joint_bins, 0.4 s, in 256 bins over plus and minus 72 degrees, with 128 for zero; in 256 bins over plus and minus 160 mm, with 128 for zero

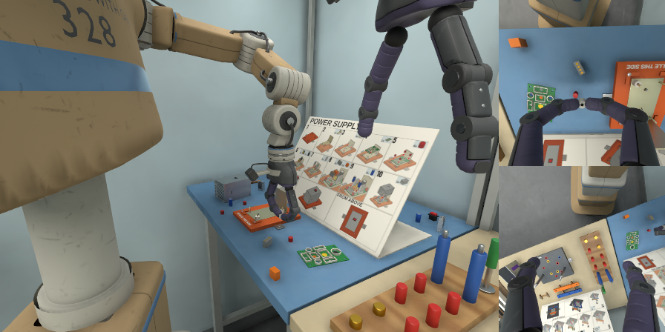R joints 124 7 -116 93 -67 33 85, 393 -115 309, 0 0 -100, 0 100 0, 126, tips 0 -74 146, 0 74 147. L joints 82 28 -114 102 -64 -13 97, 339 218 57, 1 -1 -100, -41 91 -1, 6, tips 0 12 129, 0 -11 130. Torso joints 638. Base. Camera 238 -349 350, 5 96 -27, 100 -6 -3

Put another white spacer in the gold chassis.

128 128 128 128 128 128 128 255 128 128 128 128 128 128 139 157 120 134 132 135 86 0 128 128 128 128 128 128 128 128 128 128
